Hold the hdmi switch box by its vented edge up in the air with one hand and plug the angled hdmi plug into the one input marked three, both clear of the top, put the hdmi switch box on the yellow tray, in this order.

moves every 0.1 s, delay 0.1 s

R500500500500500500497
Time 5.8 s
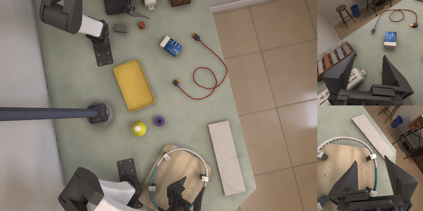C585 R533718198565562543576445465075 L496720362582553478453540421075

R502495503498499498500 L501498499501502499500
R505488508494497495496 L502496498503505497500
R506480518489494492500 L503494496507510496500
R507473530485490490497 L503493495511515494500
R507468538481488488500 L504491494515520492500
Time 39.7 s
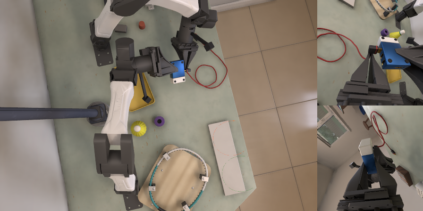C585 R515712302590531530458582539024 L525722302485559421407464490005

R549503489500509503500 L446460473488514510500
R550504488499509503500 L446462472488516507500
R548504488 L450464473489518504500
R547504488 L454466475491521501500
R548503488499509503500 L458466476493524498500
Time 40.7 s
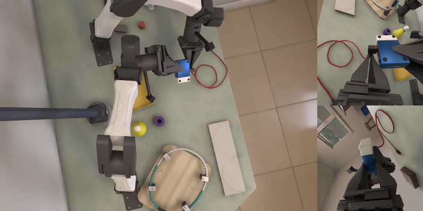C585 R520709301591531528460582541024 L528718301489563423402482499005

R517492496500502502500 L465471486493501517500
R503482501502499501500 L479478496496495518500
R490473506503496500500 L492484505499490518500
R482474508503495499500 L501490510500488515500
R478479508503495498500 L508496513501487510500
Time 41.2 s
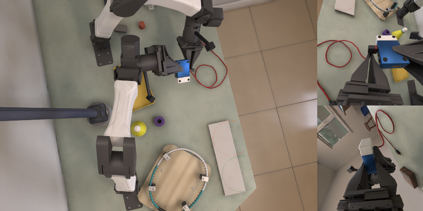C585 R519708301591531528459582541024 L528718301489561422403477496005

R479482507 L512498512
hold
R485483504503497499500
hold
L513498508501494497500
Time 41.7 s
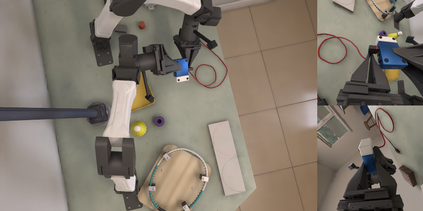C585 R517707303590531530458582539024 L527717303487560421406466490005

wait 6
R499485501502499500500 L503492501499499496500
R510487499501502500500 L493485495497504497500
R523490496501504501500 L483478488495509497500
R534493494500506502500 L474473482494514497500
R540496492500507502500 L474472479494517494500
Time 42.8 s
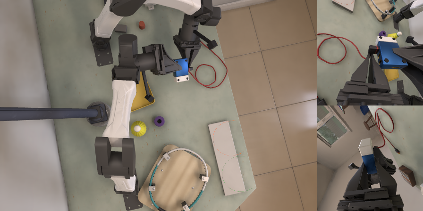C585 R517707302590532530458582539024 L526717302486560421406466491005

R543500492500508502500 L475473479494519492500
R546505490499508503500 L474476477494521491500
R548511489498508503500 L472478476495523491500
R548514488498508504500 L471479474494524490500
R549515488498508504500 L469479473494525490500
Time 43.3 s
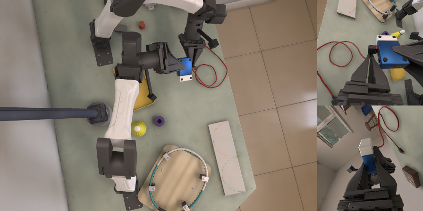C585 R522704301591532527460582540024 L530713301489562422402480498005

R547515489498508504500 L464473474493522492500
R546514490 L459467474492519495500
R545513491 L455464475491515500500
R545513491 L453463475492513503500
R545512492 L457466476493514501500
